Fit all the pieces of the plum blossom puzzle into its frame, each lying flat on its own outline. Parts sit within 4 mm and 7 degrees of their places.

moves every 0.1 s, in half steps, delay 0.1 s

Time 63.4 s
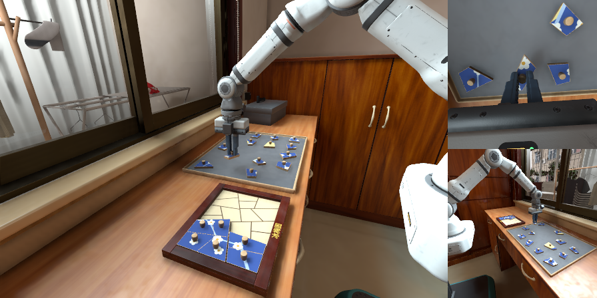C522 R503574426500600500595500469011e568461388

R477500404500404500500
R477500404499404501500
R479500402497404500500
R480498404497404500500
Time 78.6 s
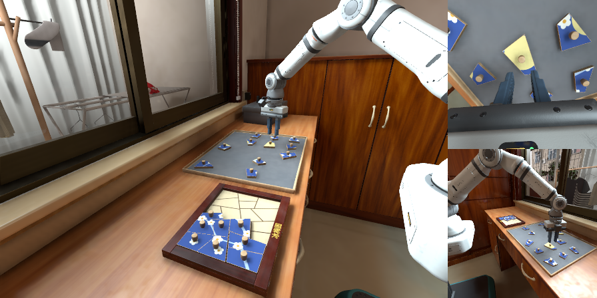C522 R554576489500600499429501570026e593468420

R524520572501498501500
R513520541
R507516518
R501508504
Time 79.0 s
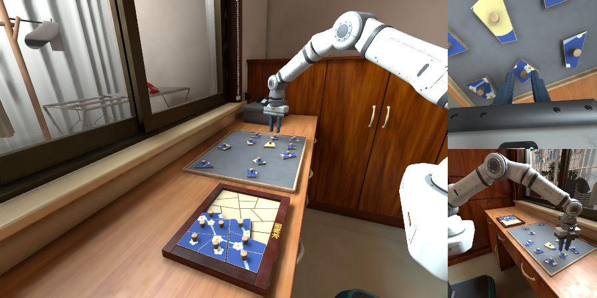C522 R559579504500600499428500569026e595479429

hold
hold
hold
hold
hold
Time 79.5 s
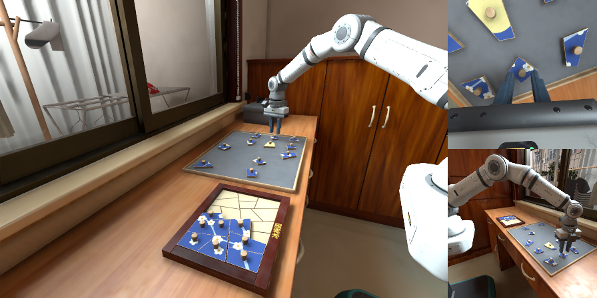C522 R559581505500600500428500569026e595480430

R500504500
R500510500
R500518500
R501522499
R501520499
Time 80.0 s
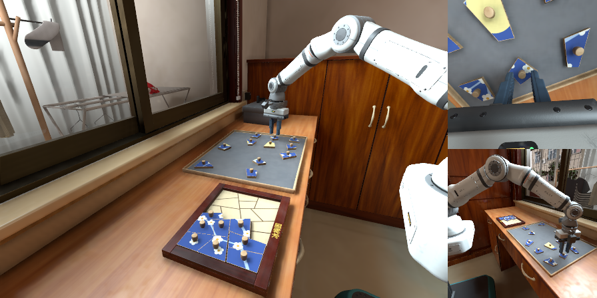C522 R559582505500600500428500569026e595481430

R500516500
hold
hold
hold
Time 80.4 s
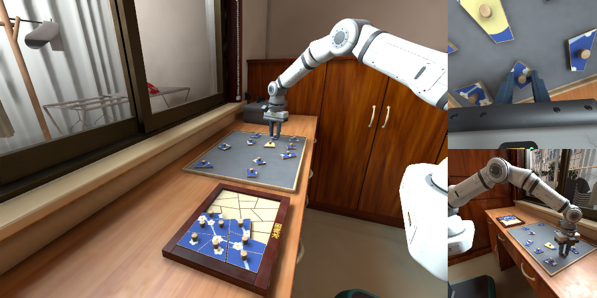C522 R559586505500600500428500569026e595483431

R501500499
hold
R500500500500500500474
hold
hold
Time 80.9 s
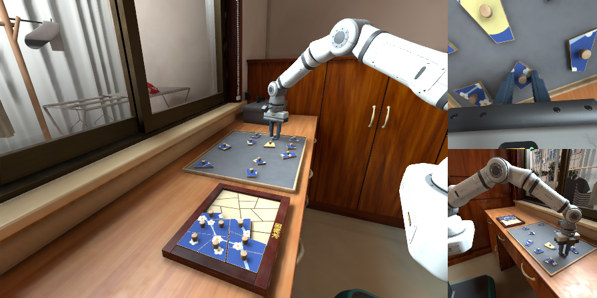C522 R559586505500600500428500569023e595483431

hold
hold
hold
R501494499
R501486499
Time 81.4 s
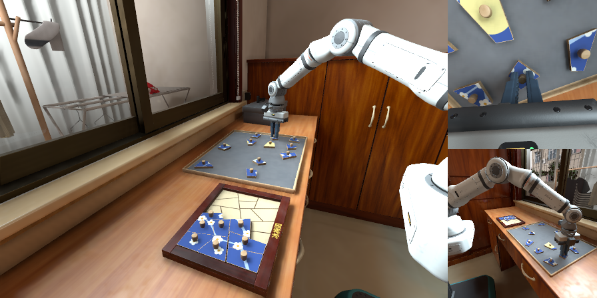C522 R559586505500600500428500569011e595483431

R499474493500502500500
R496464484500506500500
R489458463501512499500
R482456434500522500500
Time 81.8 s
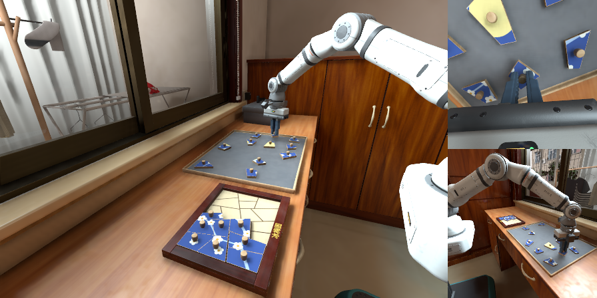C522 R559580503500600500430500571011e595479429

R473464402500530500500
R467478380499538499500
R466490370499542499500
R465496366499542499500
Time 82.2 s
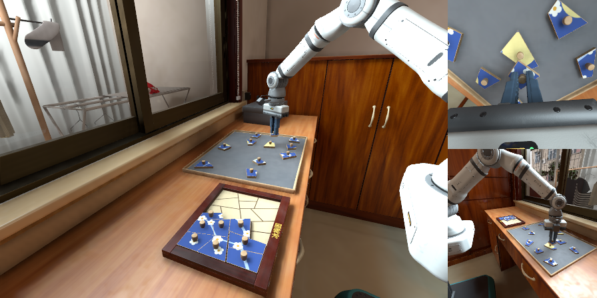C522 R553575483500600501447500585011e594465418

R465498366499542499500
R465500366499542499500
R463500367500544500500
R463500367499544501500
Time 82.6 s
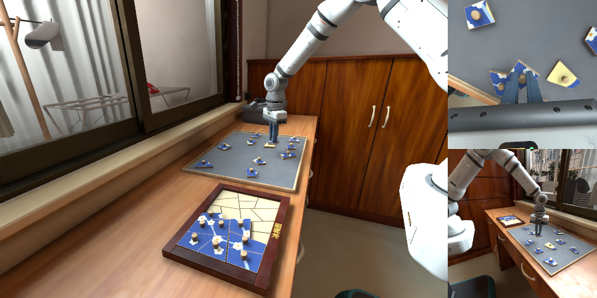C522 R546574456501600501475500597011e590454404

R463498367499542501500
R465500369499542499500
R465500369499542499500
R463500367500544500500
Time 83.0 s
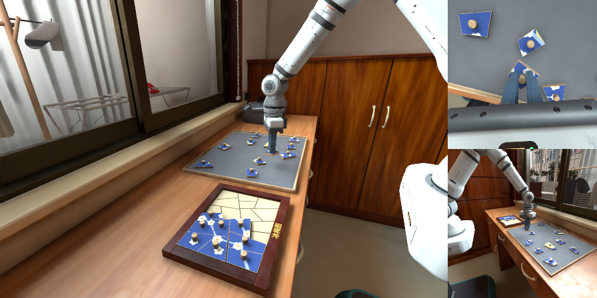C522 R539574429501600501504499600011e587447390

R463498367499544501500
R463498367499542501500
R465500369499542499500
R463500367499544499500
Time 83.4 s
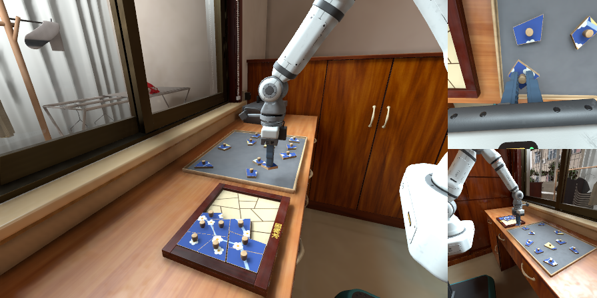C522 R531574402500600501534499594011e584443377

R463500367500544500500
R463500367499542501500
R462500369499542501500
R460500367499542501500
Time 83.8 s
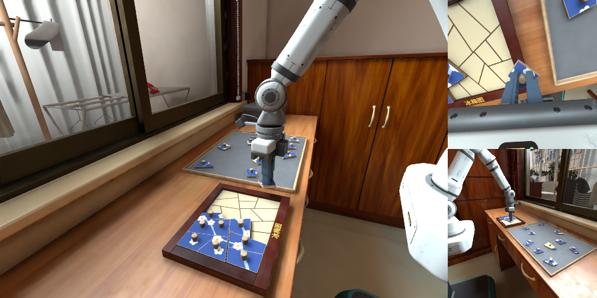C522 R524574375500600501560499580011e580442363

R460500370500542500500
R462500374500542500500
R467504391497536500500
R474510415497528500500
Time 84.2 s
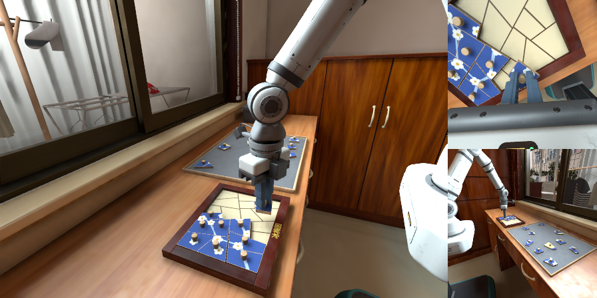C522 R517574349500600501581499559011e577443351

R483518446499518501500
R490524473
R497526492500502500500
R500522500
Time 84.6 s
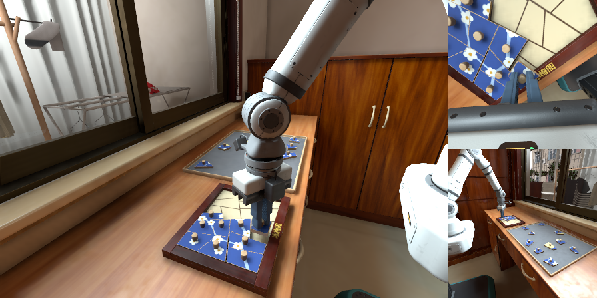C522 R514578339500600500586500550011e573446344

R499514501
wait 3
R500500500
R500502500
R500506500500502500500
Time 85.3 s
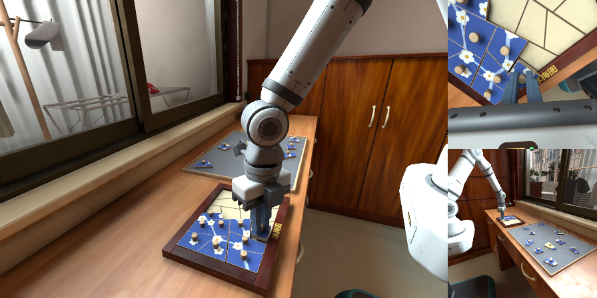C522 R514581340500600500586500550011e570448344

R500510500
R500510500
R499510499
R499508499
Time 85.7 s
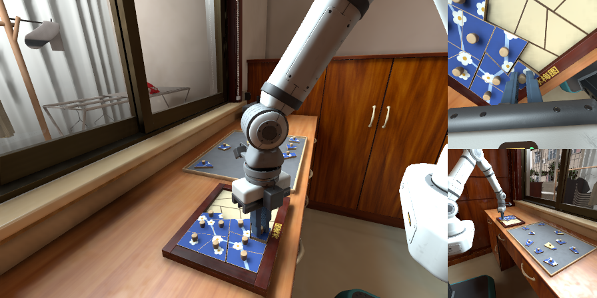C522 R514583340500600500587500549011e569449344

R499506499
hold
R501502499
hold
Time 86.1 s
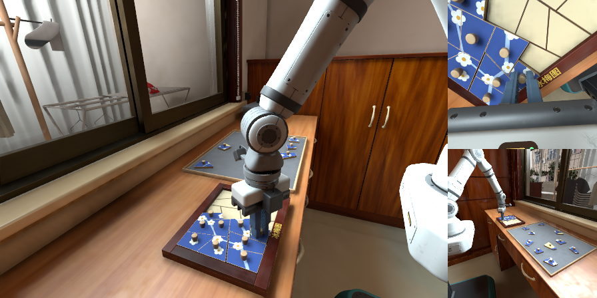C522 R514584339500600500587500549011e569450344

hold
R500502500500500500515
hold
hold
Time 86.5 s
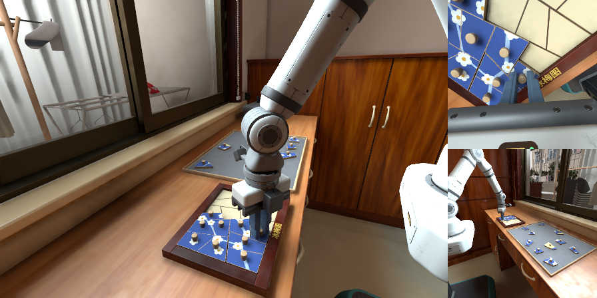C522 R514584339500600500587500549018e569450344

hold
R500494500
R500486500
R503474506
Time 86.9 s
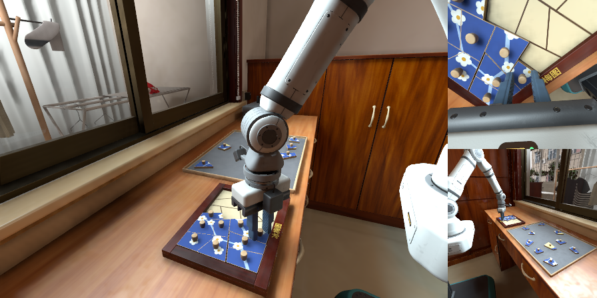C522 R514584339500600500587500549026e569450344

R508466514
R516466535
R527472564
R538482592
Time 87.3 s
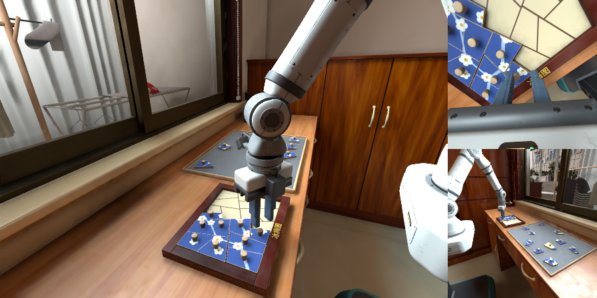C522 R516577344500600500587500549026e573446346

R550492612
R554498622500498500500
R554500627
R554500627
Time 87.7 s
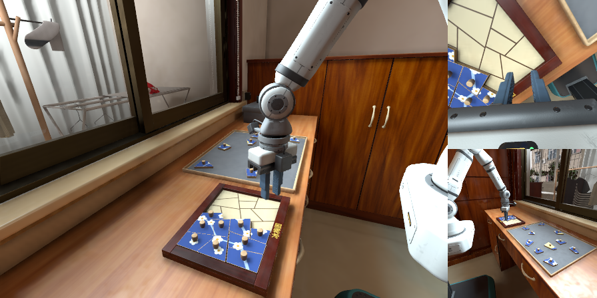C522 R525576367499600500587501550026e579442356

R555500626
R554498627
R555500629
R554500627
